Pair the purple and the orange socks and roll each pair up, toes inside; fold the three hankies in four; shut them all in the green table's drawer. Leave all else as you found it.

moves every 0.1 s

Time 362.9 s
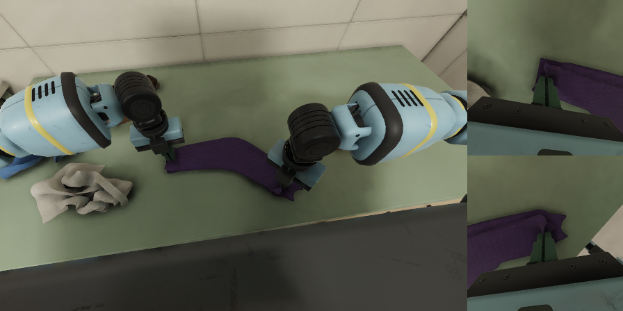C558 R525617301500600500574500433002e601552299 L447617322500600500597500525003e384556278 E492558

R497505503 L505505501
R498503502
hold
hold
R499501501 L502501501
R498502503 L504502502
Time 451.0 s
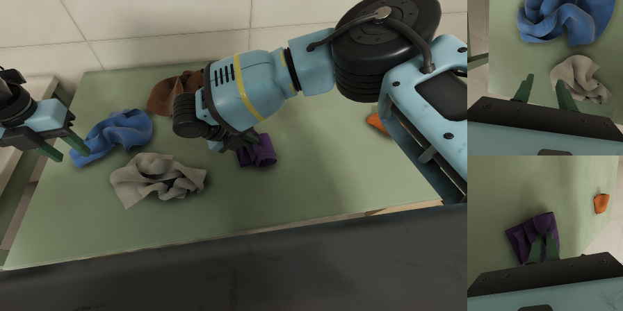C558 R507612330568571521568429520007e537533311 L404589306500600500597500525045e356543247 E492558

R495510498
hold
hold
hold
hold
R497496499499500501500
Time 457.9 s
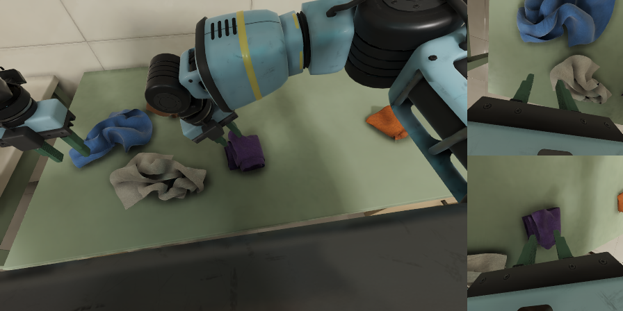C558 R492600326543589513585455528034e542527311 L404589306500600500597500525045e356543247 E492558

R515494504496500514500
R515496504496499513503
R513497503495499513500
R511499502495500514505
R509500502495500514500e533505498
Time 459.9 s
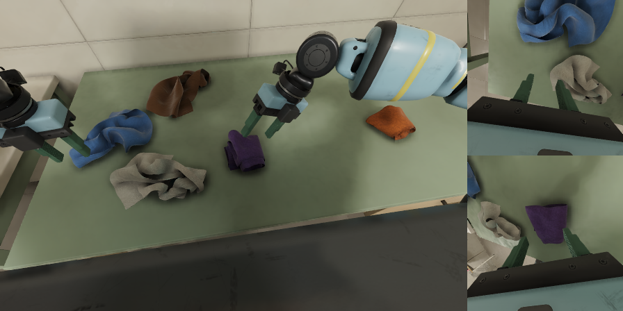C558 R507599328456588484583547529070e599544301 L404589306500600500597500525045e356543247 E492558

R498503499501501495514e494494504
R496507498503501490527
R494508498504501488500
R494507498504502488525
R494507497505502488500
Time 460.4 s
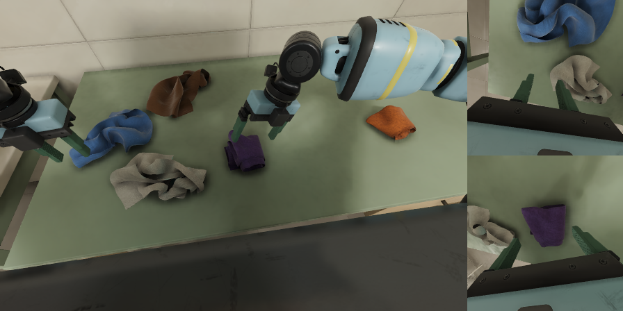C558 R505602327470595489590532529110e592540305 L404589306500600500597500525045e356543247 E492558

R495507497504501489500
R497504499503501494500
hold
R500500500500500500500
hold
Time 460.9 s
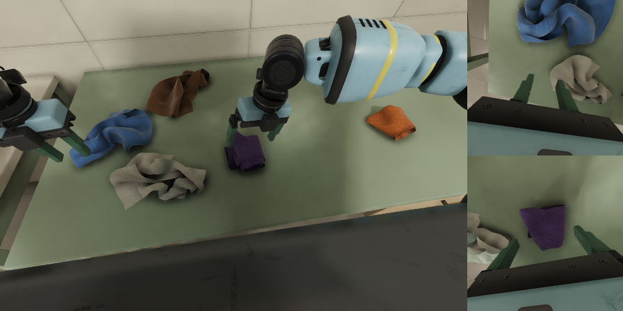C558 R503604326480598494593521529110e587538307 L404589306500600500597500524045e356543247 E492558

R500502500
R501513500e497502501
R502524501500500499500
R501525501
R499520500
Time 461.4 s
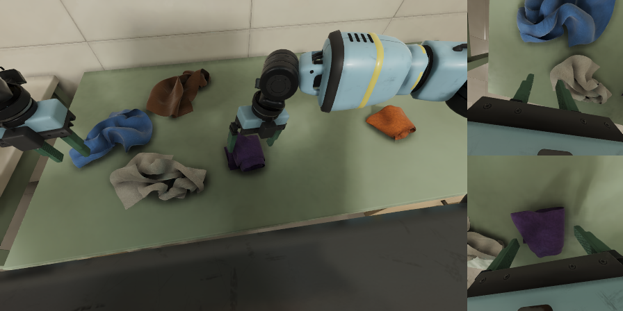C558 R504610327481598493593520529110e586541308 L404589306500600500597500525045e356543247 E492558

R497514499
R496509499
R497504499
hold
hold
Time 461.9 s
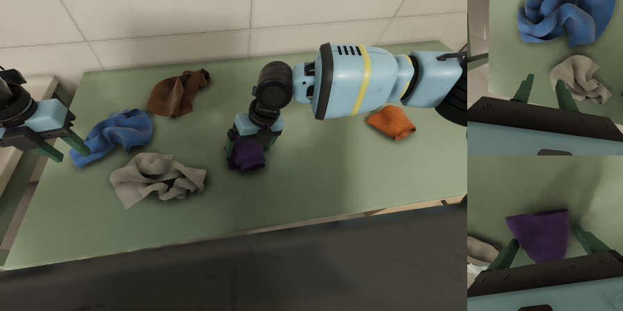C558 R503616326481598494593520529110e585544308 L404589306500600500597500525045e356543247 E492558

R500500500
hold
R500501500
hold
R500502500
R499502500500500500481
R500501500
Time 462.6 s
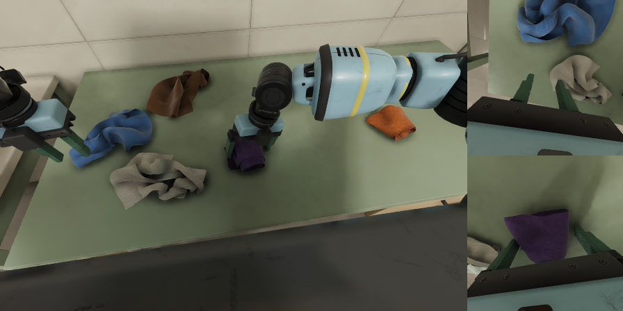C558 R502617326481598494593520529106e584544308 L404589306500600500597500525045e356543247 E492558

hold
hold
R500501500500500500480
R501502500
R502502501500500500490
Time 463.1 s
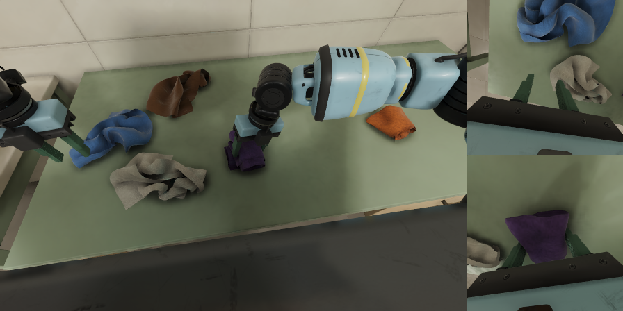C558 R503617326481598494593520529071e584544308 L404589306500600500597500525045e356543247 E492558

R502502501500500500490
R503503501500500500490
R503504501500500500490
R503504501500500500490
R503504501500500500490
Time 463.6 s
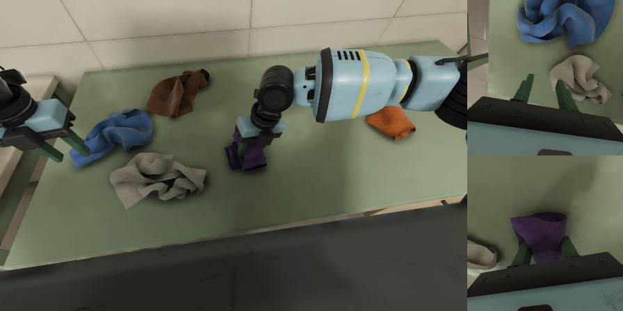C558 R504618327481598494593520529047e585545308 L404589306500600500597500525045e356543247 E492558

R503504501500500500490
R504504501500500500490
R504504501500500500490
R503504501500500499490
R502503500500500499490
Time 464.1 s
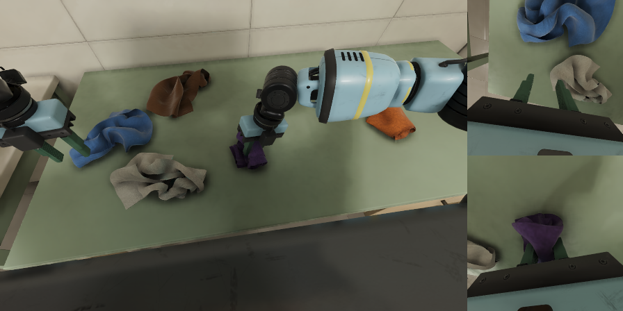C558 R505619327480598494593521530024e587545307 L404589306500600500597500525045e356543247 E492558

R502503500500500499490
R502503500500500499490
R501503500500500499490
R501503500
hold
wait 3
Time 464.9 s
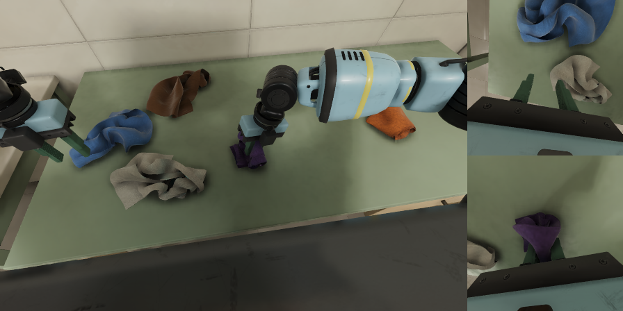C558 R505619327480598494593521530018e587545307 L404589306500600500597500525045e356543247 E492558

R500495500502500494500
R500490500503501489500
R500486500504501486500
R501484500504500486500
R503482500504500487500
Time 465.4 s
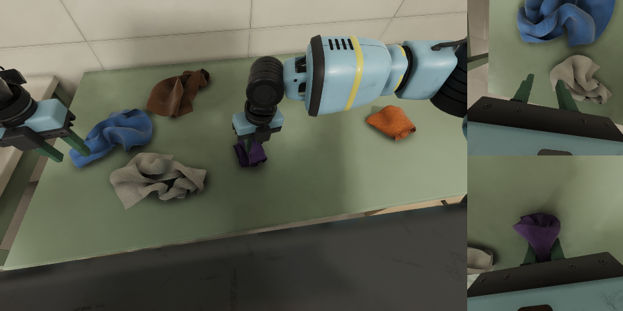C558 R506613327498600499595502530017e579539310 L404589306500600500597500525045e356543247 E492558

R504481501504500488500
R506480500504500489500
R507478500504500489500
R510477500504500488500e487480501
R510479500503500489500e489480500
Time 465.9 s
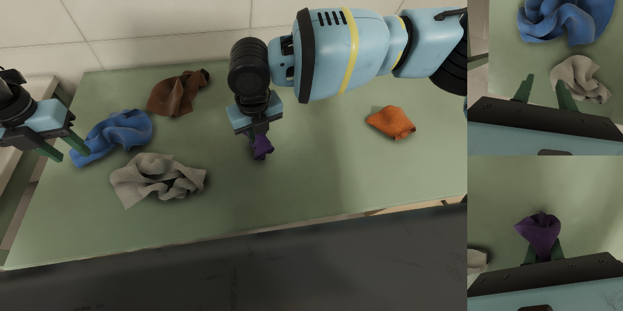C558 R508603327517598505594483529017e572530311 L404589306500600500597500525045e356543247 E492558

R507487500502500493500
hold
hold
R500500500
hold
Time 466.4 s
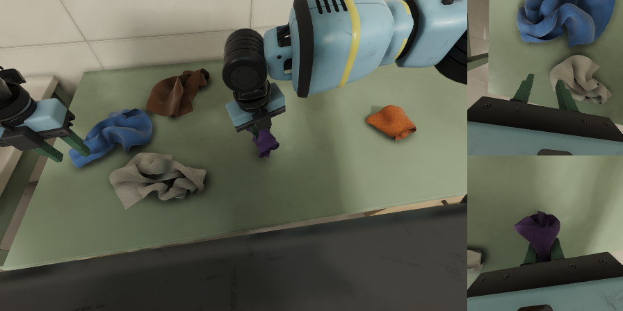C558 R511598327525597508592474529017e571527311 L404589306500600500597500525045e356543247 E492558

hold
hold
hold
R518497499499501501500
R536494498499502503500
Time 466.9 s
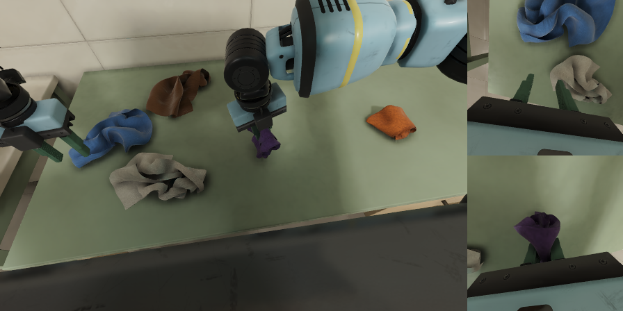C558 R514598327524597507592475529017e574526310 L404589306500600500597500525045e356543247 E492558

R544493497499502505500
R543494497499501505500e547499482
R541495497498501504500e546499479
R541496497498502504500e544499477
R541497497498502504500
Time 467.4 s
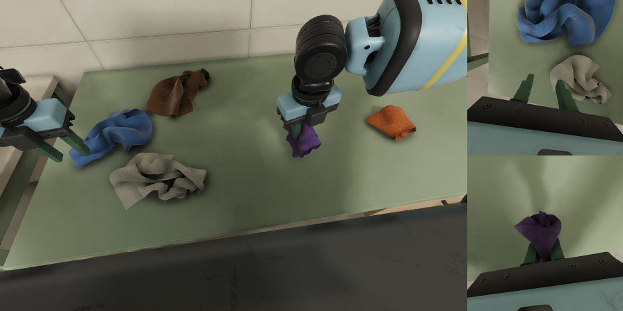C558 R534595326516599504595483527017e600526300 L404589306500600500597500525045e356543247 E492558

R541498496498502505500
R540498496499502505500
R539498496499502504500
R538499496498502504500
R539499496498502505500
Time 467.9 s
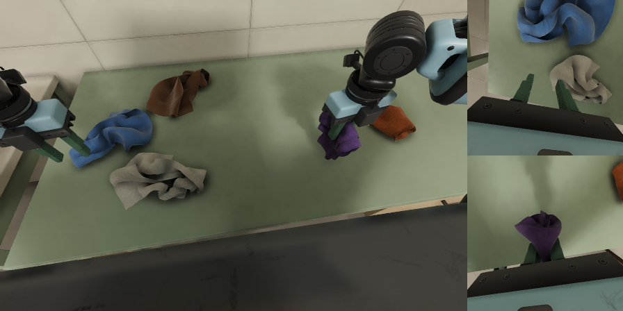C558 R556594324508600502597492524017e620530284 L404589306500600500597500525045e356543247 E492558

R538500496499502505500
R539500496499502505500
R539501495499502503500
R540502495499502502500
R542503494
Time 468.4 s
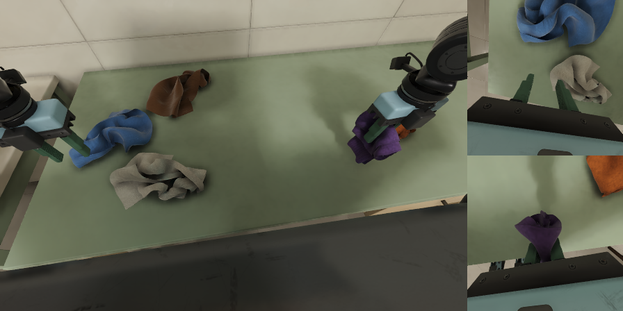C558 R579594321500600500598500520017e632535265 L404589306500600500597500525045e356543247 E492558

R542504493500502501500
R543506493500502502500
R542507493499502502500
R540507493499502501500
R538508494500502501500
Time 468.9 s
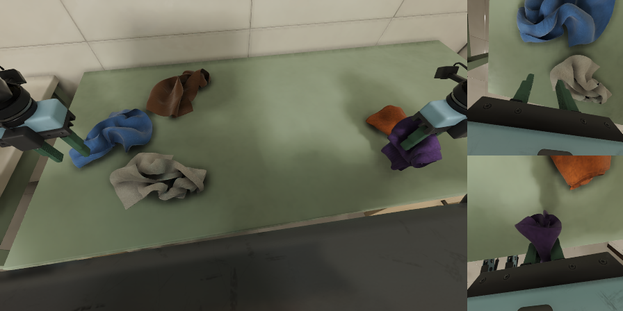C558 R602597317498600499598502518017e638539249 L404589306500600500597500525045e356543247 E492558

R535509495500502502500
R532509496
R526509498499502501500
R521509499499502501500
R516509500
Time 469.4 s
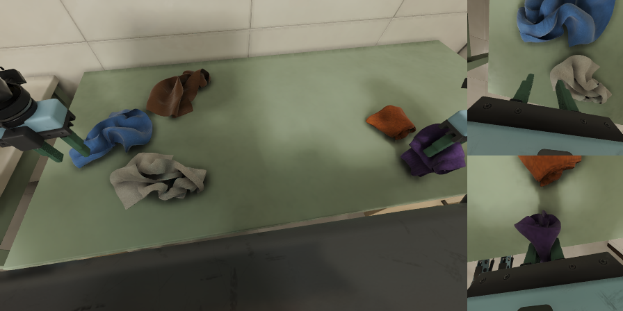C558 R618602315496600499599504515017e639540242 L404589306500600500597500525045e356543247 E492558

R512509501500501501500
R510510502
R509511502
R508512502
R507511501
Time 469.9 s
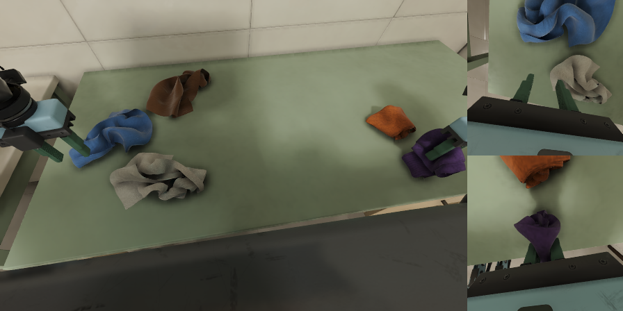C558 R623607316496600499599504515017e639540242 L404589306500600500597500525045e356543247 E492558

R506511501
R506510501500501501500
R507509501
R507509502
R506508502
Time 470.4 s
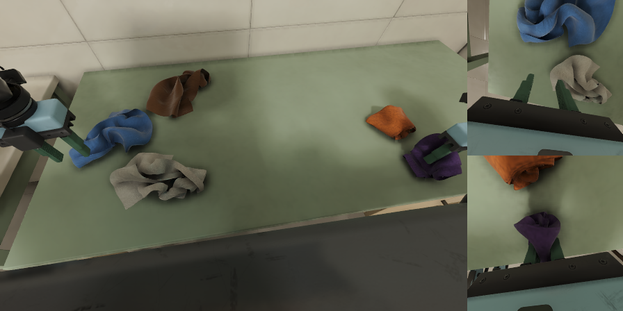C558 R628613317495600499599505514017e639540243 L404589306500600500597500525045e356543247 E492558

R506507502
R506507501
R506507501
hold
R501502500
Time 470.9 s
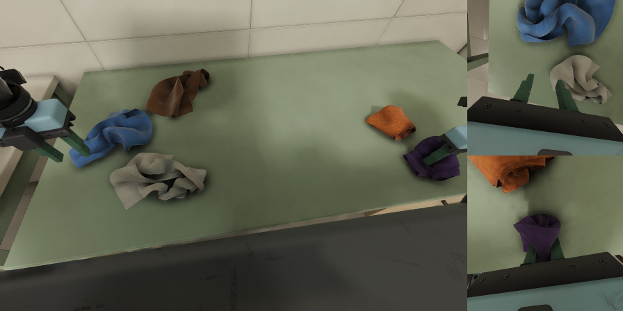C558 R631616317495600499599505514017e639541244 L404589306500600500597500525045e356543247 E492558

hold
hold
R499501500500500500510
R499501500500500500524
R499501500
R498500500500500501517
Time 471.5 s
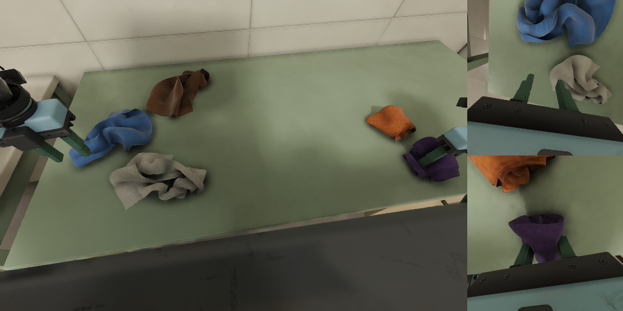C558 R630617317496600499599505514041e639541244 L404589306500600500597500525045e356543247 E492558

R498500500
R498500501500500500519
R498500501
R498500500500500500519
R498500500
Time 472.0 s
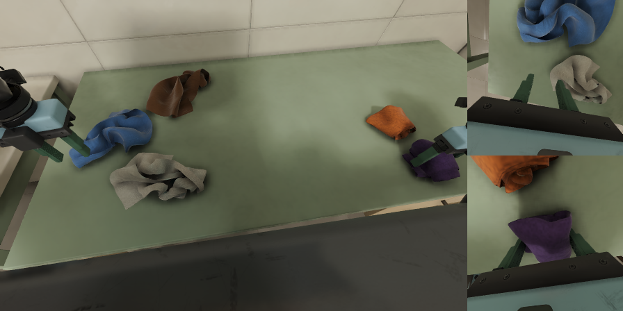C558 R629617317495600499599505514088e639541244 L404589306500600500597500525045e356543247 E492558

R498499500500500500507
R499496500
R499493500500500500505
R499489500
R498485500
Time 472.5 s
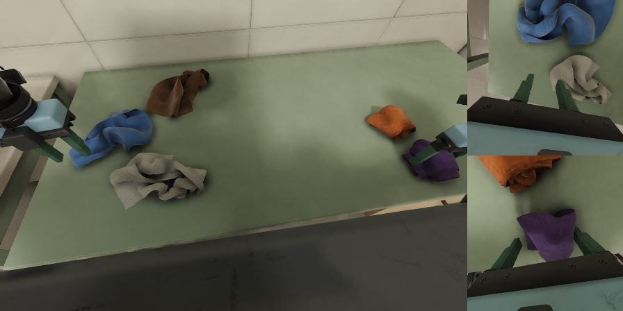C558 R628614317495600499599505514100e639540244 L404589306500600500597500525045e356543247 E492558

R495482500500500499500
R492480500501500498500
R488477501501500498500
R483474501500500498500
R479470501500500498500
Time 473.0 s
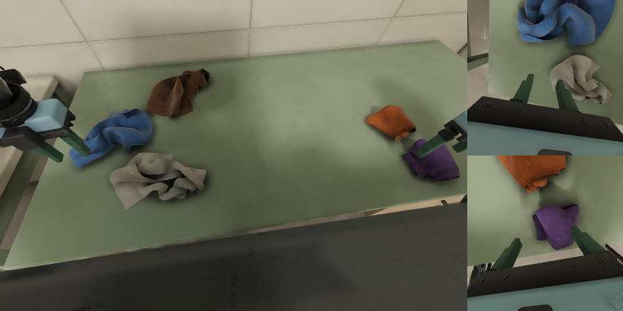C558 R624604318497600500599503514100e639540243 L404589306500600500597500525045e356543247 E492558

R479470501500500498500
R487481500500500498500
R495493500
hold
hold
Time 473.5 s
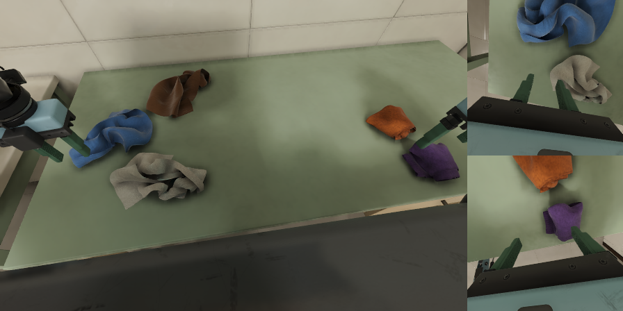C558 R617594318500600500599500514100e639539245 L404589306500600500597500525045e356543247 E492558

hold
hold
hold
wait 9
R510504500499500506492
R520508500498500512484
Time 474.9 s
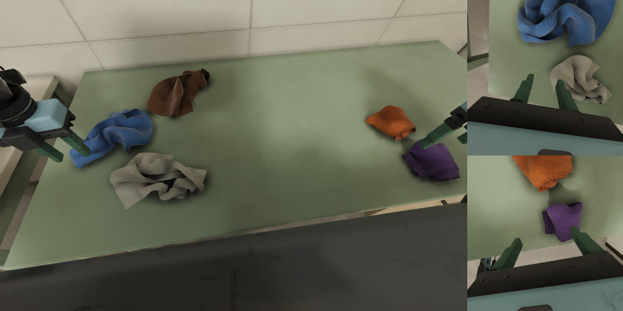C558 R620595318494600499599506514090e639539244 L404589306500600500597500525045e356543247 E492558

R525509500498501515500
R524508500498501514492
R524508500498501514500
R524508500498501514492
R525507500498501514500
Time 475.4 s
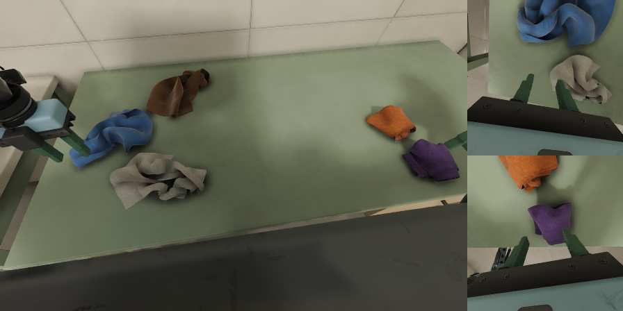C558 R633599318468595496594532511068e639539244 L404589306500600500597500525045e356543247 E492558

R523507500499501513500
R514504500499501508500
R505501500
hold
hold
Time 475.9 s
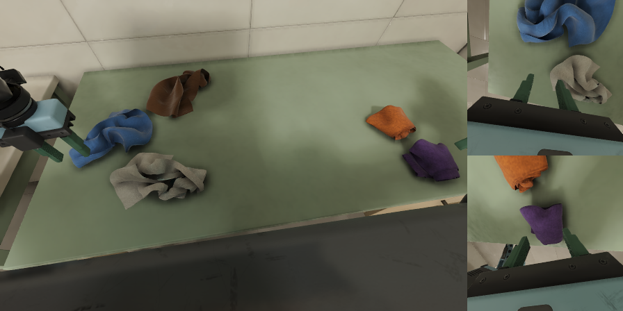C558 R639601318459591495591541510068e638540248 L404589306500600500597500525045e356543247 E492558

R502510500
R503519500
R502521500
R501519500
R500517500
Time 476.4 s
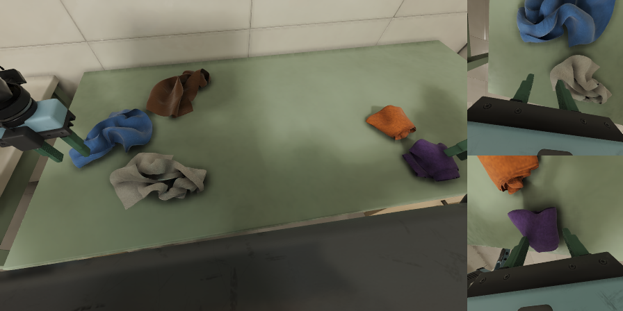C558 R639609318459591495591541510068e637541250 L404589306500600500597500525045e356543247 E492558

R499515500
R497513500
R496511499
R497506500
R498502500
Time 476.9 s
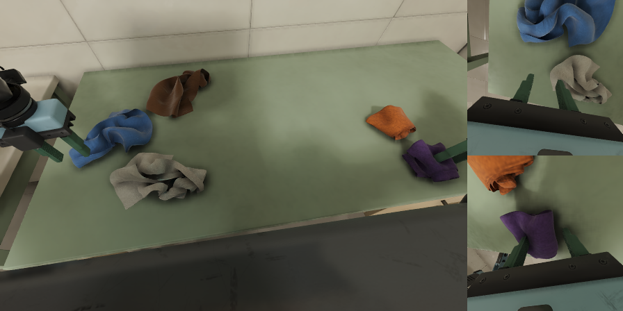C558 R638615317460591495591541510068e637541251 L404589306500600500597500525045e356543247 E492558

hold
hold
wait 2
R500501500
hold
R500502500500500500489
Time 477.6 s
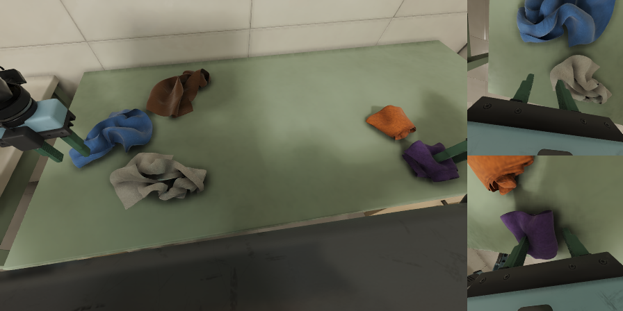C558 R638615317460591495591541510068e637541251 L404589306500600500597500525045e356543247 E492558

hold
R499501500
R499501500
R499501500500500500489
R500502500
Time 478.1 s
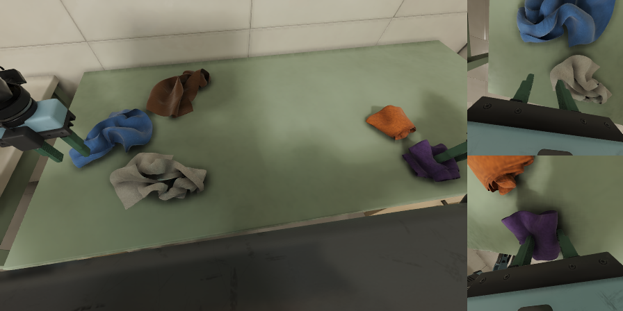C558 R638616317460591495591541510046e637542251 L404589306500600500597500525045e356543247 E492558

R499502500500500500490
R499503499
R498504499500500500490
R499504500500500500490
R499503500500500500490
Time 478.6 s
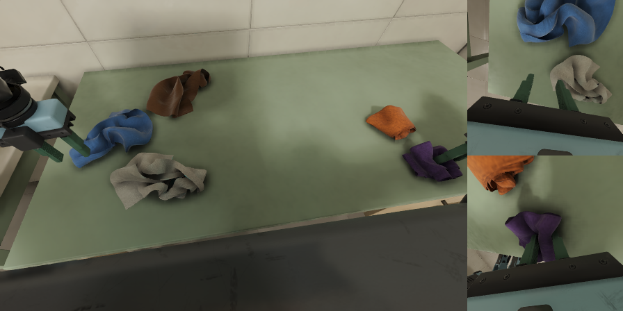C558 R637617317459591495591541510026e637542251 L404589306500600500597500525045e356543247 E492558

R499503500500499499490
R499503500500499499490
R500504500500500500491
R500505500500500500491
R500504500500500499493
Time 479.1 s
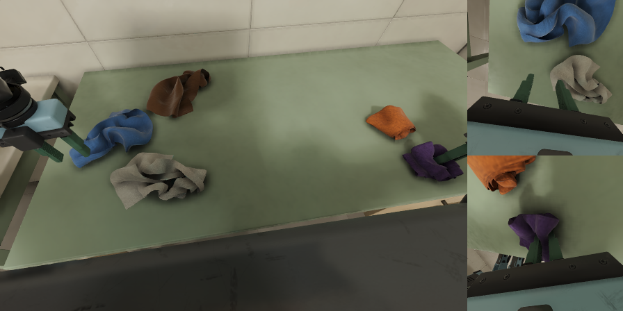C558 R637617318459591496590541511012e637542251 L404589306500600500597500525045e356543247 E492558

R501503500500500499493
R501503500500500499494
R501502500500500499494
R501502500500500499494
hold
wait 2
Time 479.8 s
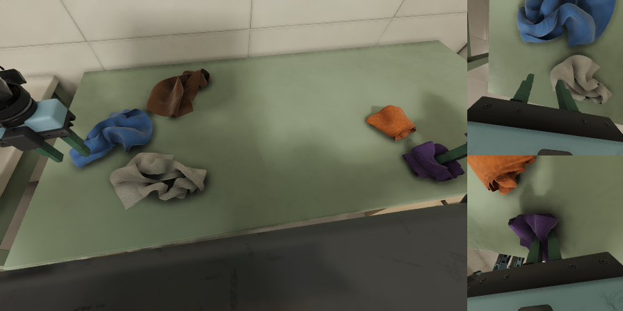C558 R637617317459591496591541510011e637542251 L404589306500600500597500525045e356543247 E492558

R500501500500500494500
R500499500501500489500
R500497500502499487500
R499496500502499487500
R499495500501500487500
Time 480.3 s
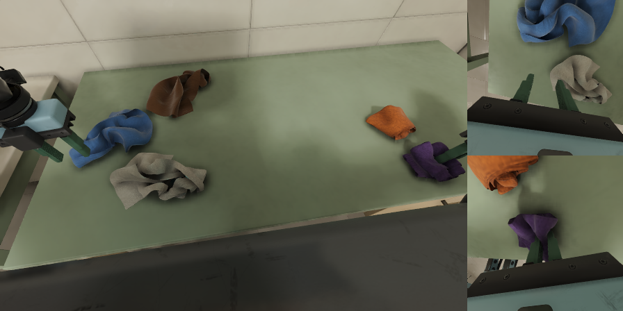C558 R636615317475597497596526512011e638540246 L404589306500600500597500525045e356543247 E492558

R498494500501500487500
R497493500502499487500
R497492499502499487500
R496491499502500486500
R496490500502499486500
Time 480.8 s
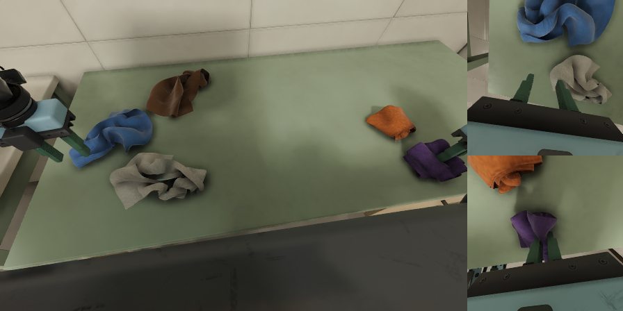C558 R634611317498600500599502513011e639539242 L404589306500600500597500525045e356543247 E492558

R495488500502499486500
R494487499502499487500
R493488498502499486500
R493489498502499486500
R491491498502499486500
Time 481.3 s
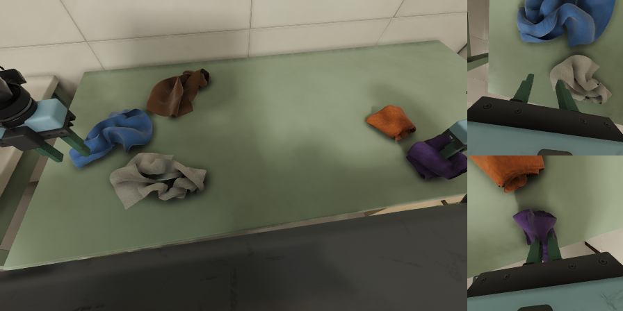C558 R631605316523597503596477515011e639539242 L404589306500600500597500525045e356543247 E492558

R490493499502499486500
R489496498502499486500
R487499498502499487500
R485502497502498487500
R484503497503498486500
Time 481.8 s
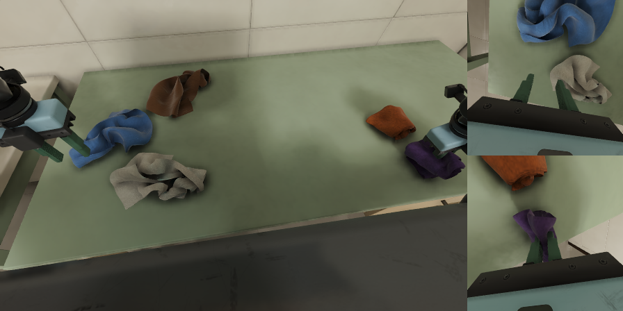C558 R624603315545589508587454516011e638540247 L404589306500600500597500525045e356543247 E492558

R484503497503498486500
R485504497502499487500
R487506497502499490500
R488508497502499491500
R488511497502499492500
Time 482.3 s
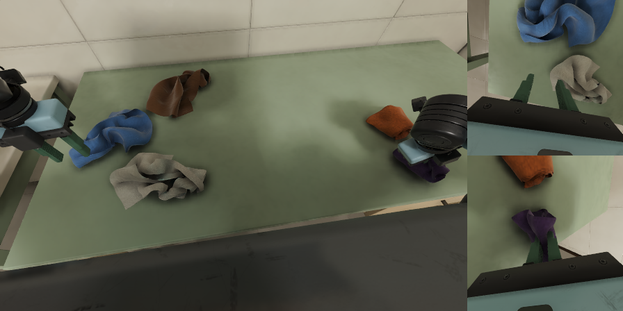C558 R616606314563577513575436516011e636543256 L404589306500600500597500525045e356543247 E492558

R489514498501499493500
R490516498501499493500e493507518
R492516498501500493500e493505518
R495510499501500496500
hold
